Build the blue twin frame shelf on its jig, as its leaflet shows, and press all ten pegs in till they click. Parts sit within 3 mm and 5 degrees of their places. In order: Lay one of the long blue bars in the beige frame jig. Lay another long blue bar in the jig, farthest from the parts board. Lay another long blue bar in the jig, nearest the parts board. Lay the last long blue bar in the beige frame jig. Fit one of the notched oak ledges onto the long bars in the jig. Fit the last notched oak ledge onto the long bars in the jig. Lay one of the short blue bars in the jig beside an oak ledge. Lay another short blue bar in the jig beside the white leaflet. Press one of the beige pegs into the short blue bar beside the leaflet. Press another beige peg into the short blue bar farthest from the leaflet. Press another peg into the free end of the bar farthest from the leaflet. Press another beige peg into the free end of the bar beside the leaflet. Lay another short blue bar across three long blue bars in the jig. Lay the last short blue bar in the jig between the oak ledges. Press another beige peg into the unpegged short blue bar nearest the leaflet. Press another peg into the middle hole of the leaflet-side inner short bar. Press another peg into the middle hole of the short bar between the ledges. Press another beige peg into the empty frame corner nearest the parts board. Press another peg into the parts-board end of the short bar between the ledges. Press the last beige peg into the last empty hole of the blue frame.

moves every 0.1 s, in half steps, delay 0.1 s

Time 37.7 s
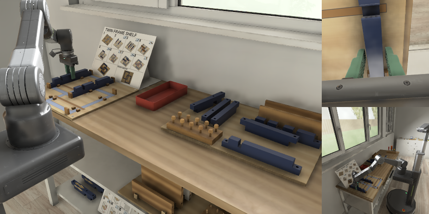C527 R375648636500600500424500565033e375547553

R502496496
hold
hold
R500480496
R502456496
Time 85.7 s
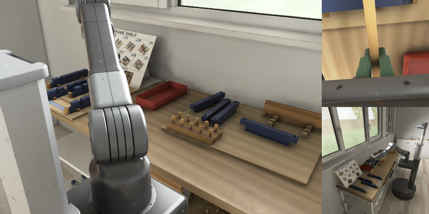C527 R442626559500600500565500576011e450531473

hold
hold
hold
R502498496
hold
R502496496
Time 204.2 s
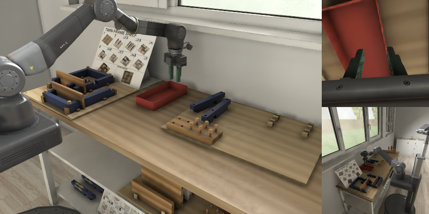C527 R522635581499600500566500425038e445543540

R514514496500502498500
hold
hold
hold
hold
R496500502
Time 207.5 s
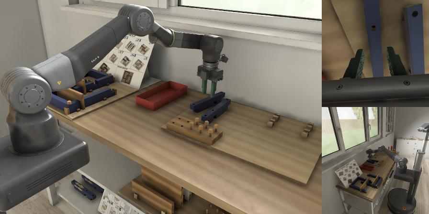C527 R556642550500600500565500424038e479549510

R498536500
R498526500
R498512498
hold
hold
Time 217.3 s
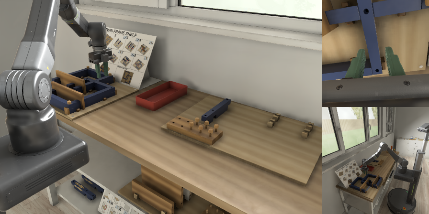C527 R434629594500600500575500567037e410512525

R592482448500530500500
R594496448498530500500
R594502448498530500500
R594504446500530498500
R594504446500530498500
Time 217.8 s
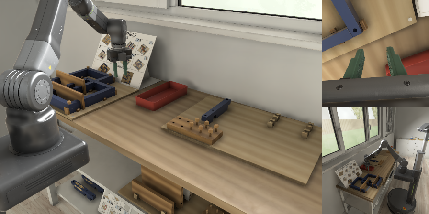C527 R460627580500600500591500542038e423509519

R592504446500530500500
R592504448500530500500
R594504448500530500500
R594504448500530500500
R594504448500528498500
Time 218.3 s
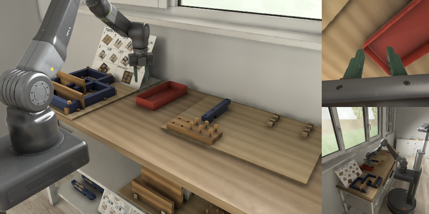C527 R486629566499600500599501515038e438511514

R592504448500528498500
R592504448500530500500
R594504448500530500500
R594504448500530498500
R592504448500530498500
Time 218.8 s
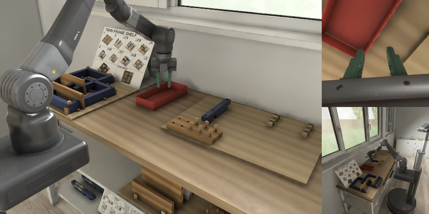C527 R510630554500600500599500489038e453516508

R592504448500530500500
R592504448500530500500
R592504448500530498500
R592504448500530498500
R592506448500530500500
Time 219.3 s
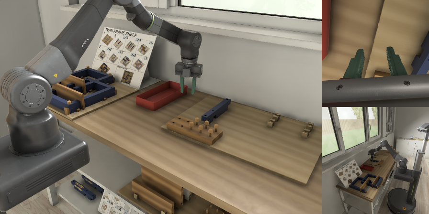C527 R539632539500600500591500458038e469524502

R590510450500530500500
R582514454500526498500
R570516462500522498500
R548520474500516500500
R526520484500510500500
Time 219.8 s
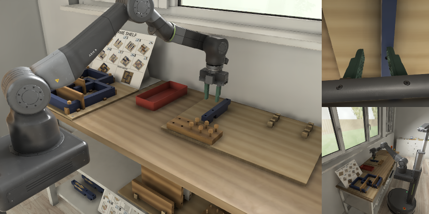C527 R559636528500600501580500440038e482538498

R510512492
hold
hold
hold
hold
R496498502
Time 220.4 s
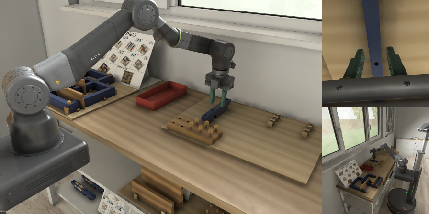C527 R562638527500600500578500437038e483539498

R494496502
hold
R496498500
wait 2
R500510500
R502524500498500498500
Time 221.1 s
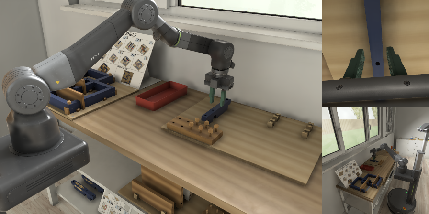C527 R561639527500600500578500437038e483540498

R500532500
R498532502
R500528500
R498522500
R498510498
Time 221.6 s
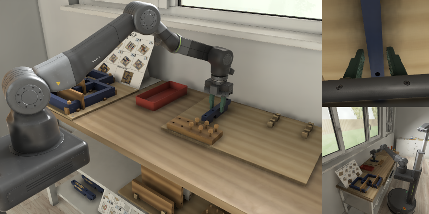C527 R562647527500600499578499437038e485545499

R498500500
hold
R498498500500500500462
hold
hold
hold
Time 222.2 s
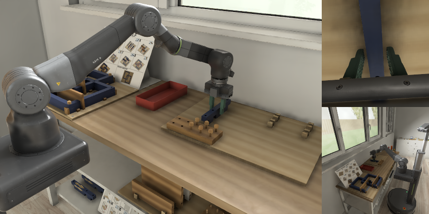C527 R562648527500600499578499437025e485545499

hold
hold
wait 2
R490478502500498500500
R480460506500496500500
R454450516500490500500
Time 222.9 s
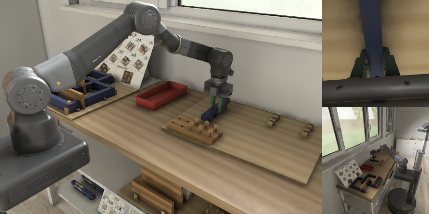C527 R560644528500600500579500439023e483541499

R428452526500484500500
R410458534500480500500
R402470536500478500500
R398480538498476500500
R398486538498476500500
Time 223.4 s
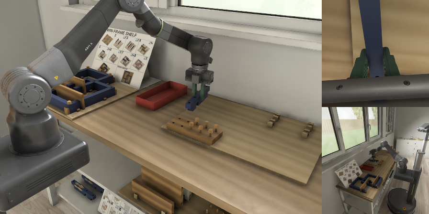C527 R533635538501600499590499457023e468523502

R398488538500476500500
R398490538500476502500
R398490538500476502500
R398490538500476500500
R398490536500476500500
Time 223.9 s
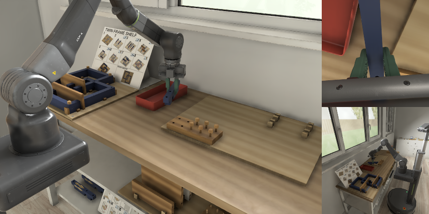C527 R508633547501600499597499477023e451513507

R398490536498476500500
R398490538498476500500
R398492538500478502500
R398492538500478502500
R398490536500476500500
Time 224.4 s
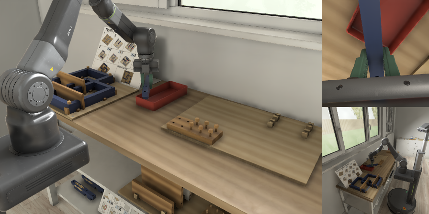C527 R480631558501600498600499499023e435507511

R400490536500476500500
R400490536500476502500
R400490538500476502500
R398490538500476500500
R398490536500476500500
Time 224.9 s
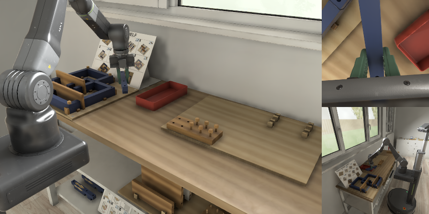C527 R449628569502600498597498525023e418504513

R400492536500476502500
R400492536500476502500
R400490536500478500500
R400490536500478500500
R400490536500476502500
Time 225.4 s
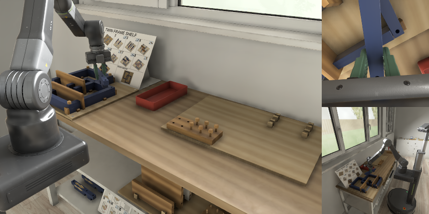C527 R424627578503600498590499543023e403504516

R400490536500476502500
R400490538500476500500
R400492536500476500500
R400494536500476502500
R400500536500476502500
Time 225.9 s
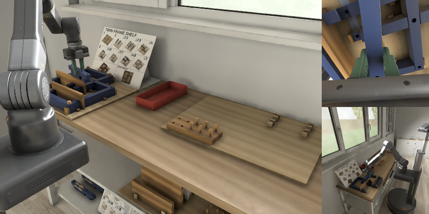C527 R393625590503600498576500565023e389507519

R402508536500476500500
R412524530500478500500
R426536526500482502500
R454540516500490502500
R480536506502496500500
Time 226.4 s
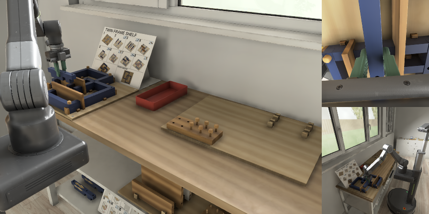C527 R374634597503600497565500576023e377517526

R496518500
hold
R500498496
hold
R500498498
hold
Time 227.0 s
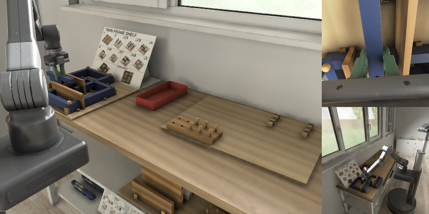C527 R373636597503600498565500576023e376518527

R502496498
R504496496
hold
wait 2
R500496496500498502500
R498496494
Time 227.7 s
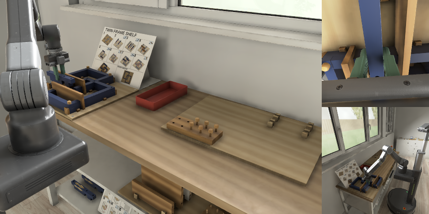C527 R374635597502600498564500577023e376517526

R500504494498500498500
R500516496496500496500
R500524498
R500522498
R502518496
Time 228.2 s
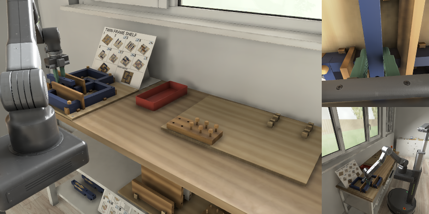C527 R374641596504600496564500577023e375520529

R500514496
R498508500
R496504502
R496504500502500502500
R498506500506500504500
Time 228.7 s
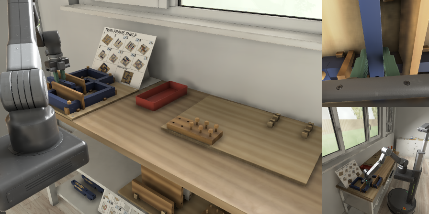C527 R373643596503600497564500577023e375522530

R500512498506500506500
R502516498506500506500
R502518498
R502514498
R500510498
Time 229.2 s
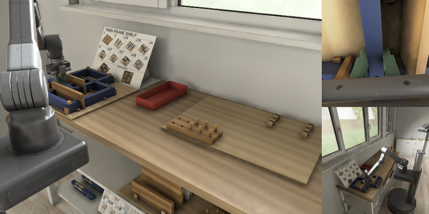C527 R373648596500600500564500577023e376523531

R500504498
hold
hold
R500498498
hold
hold
hold
R500498498500500500510
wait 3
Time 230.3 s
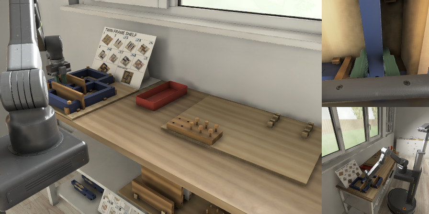C527 R373648596500600500564500577033e376523531

hold
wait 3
R502478498
R504456496
R516438486500504500500
R532430474500510500497
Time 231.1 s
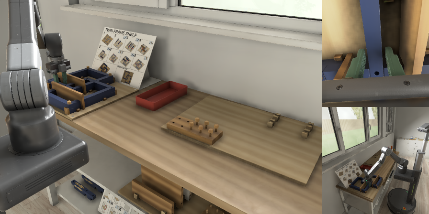C527 R375640595500600500565500576033e377518527

R558440458500516500500
R576458444500522500500
R588474438500526500500
R590484436500526500500
R590492434498526500500
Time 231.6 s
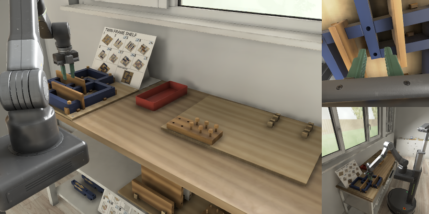C527 R396630581499600501579500561030e389505516

R590496434498526500500
R592498434500526498500
R592498436500526498500
R590498434500526500500
R590496434500528500500
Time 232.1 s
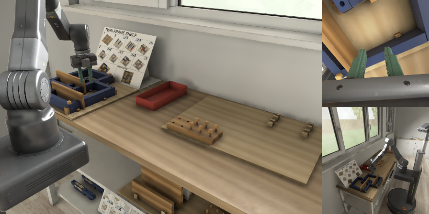C527 R418629566499600500591500541030e403498509

R590496434500528498500
R590498434498526498500
R590498434498526500500
R592496436500526500500
R592496436500526498500
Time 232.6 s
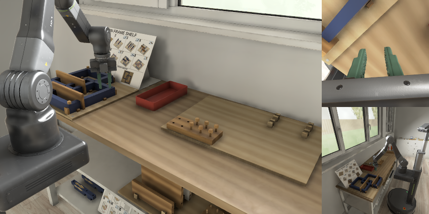C527 R444629548499600500599501516030e416495501

R590498434500526498500
R590498434500526500500
R590498436500526500500
R590498436498526498500
R590496436498526498500
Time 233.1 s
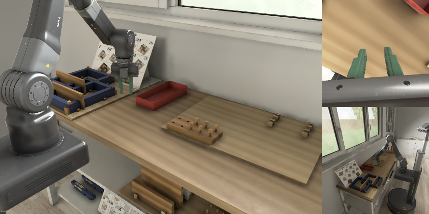C527 R472628529499600500599501489030e430495494

R590496436500526498500
R590498436500526498500
R590498436498526500500
R590498436498526500500
R590498434500526498500
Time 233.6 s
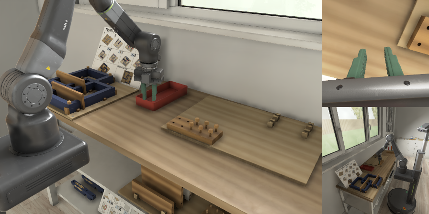C527 R497628512499600500593501464030e445497487

R588498434500526498500
R588500436500526500500
R588502438500526500500
R582506442498526498500
R572512448498522498500
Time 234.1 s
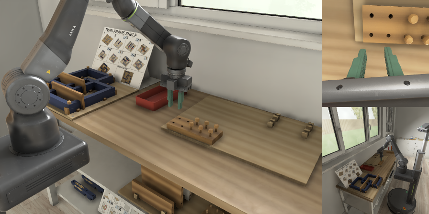C527 R520629497499600500583501444030e460503480

R550516464500514498500
R528518478500510498500
R512512490
hold
hold
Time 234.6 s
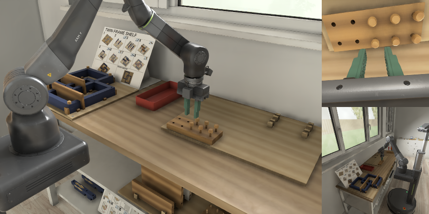C527 R530633490500600500577500436030e466507478

hold
hold
R496498500
R494498502
hold
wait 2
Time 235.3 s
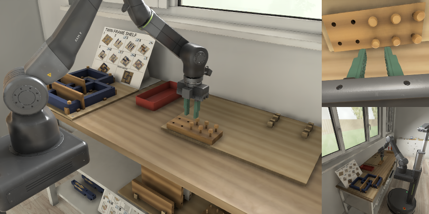C527 R530633490500600500577500436030e466507478

R500512500
R500524502
R500532500
R498532500
R498528500
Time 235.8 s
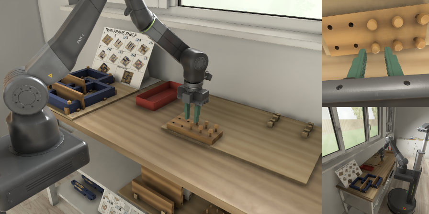C527 R530640490500600500577500436030e470511480

R498520500
R498508500
hold
hold
R498498500500500500469
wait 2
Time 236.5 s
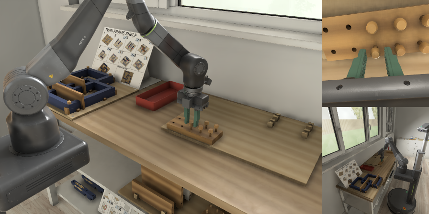C527 R530642490500600500577500436030e471513480

hold
hold
hold
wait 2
R496478498
R496452500
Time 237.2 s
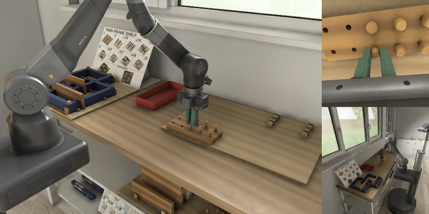C527 R530639490500600500577500436015e470512480

R496428500
R492414506
R474420524
R452438546
R436460564
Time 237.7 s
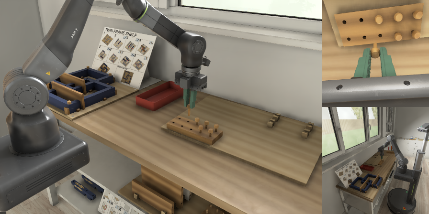C527 R525621495500600500577500436015e457501478

R426476574
R422488576
R422494576
R422500576
R422502578
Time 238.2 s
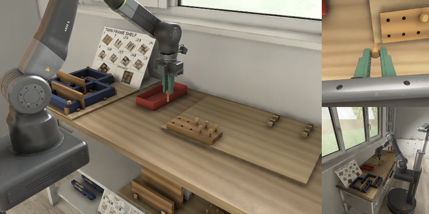C527 R504618516500600500577500436015e444496485

R422502576
R422504576
R422506576
R422506576
R424504576
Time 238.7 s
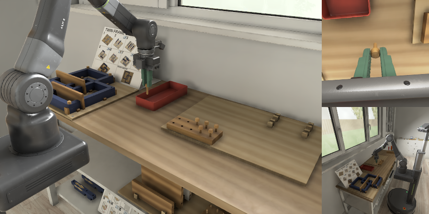C527 R480620539500600499577499436015e433495494

R424504576
R424504576
R422504576
R424504576
R424506574
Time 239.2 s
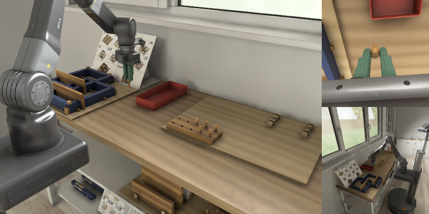C527 R461621559500600499577499436015e422498504

R424504574
R424504574
R424504576
R424504576
R424504574
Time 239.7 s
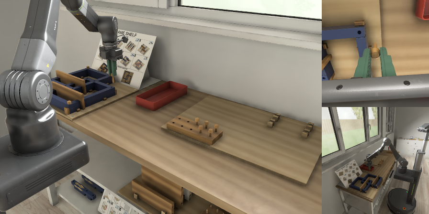C527 R438623582500600499577499436015e412504515

R424504574
R424504574
R424506574
R426508574
R426510574
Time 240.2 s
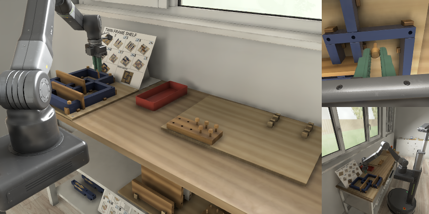C527 R416625603500600499577499436015e401514526

R428514572
R434516566
R452520546
R470520528
R488512510
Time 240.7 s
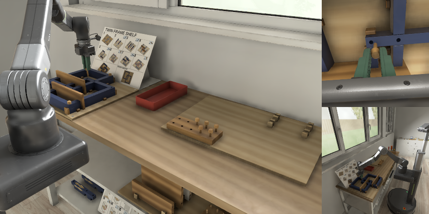C527 R403630616500600500577500436015e393526536

R496502500
hold
hold
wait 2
R502498496
R504498496
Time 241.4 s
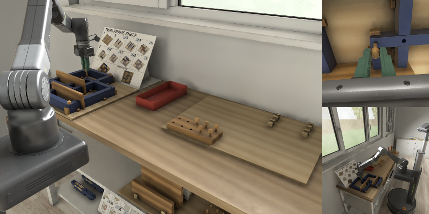C527 R403631617500600500577500436015e393526536

hold
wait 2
R498500496
R496502496502500500500
R498510498
R500518498
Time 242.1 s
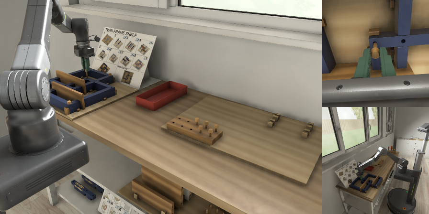C527 R402631616500600501577500436015e393526536

R500524498
R500524498
R500520498
R500520496
R500520498
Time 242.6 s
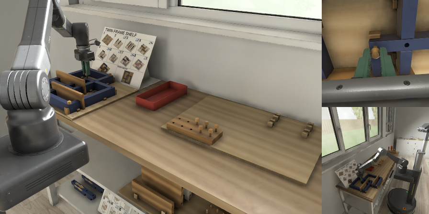C527 R402638617500600501577500436015e393529538

R500524496
R500528496
R500520496
hold
hold
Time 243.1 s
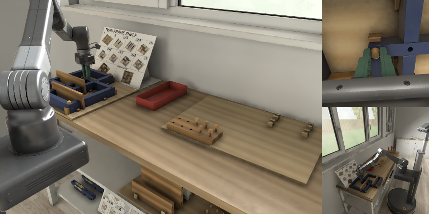C527 R402641617500600501577500436015e392531539

R500504496
R500498496500500500512
hold
hold
hold
hold
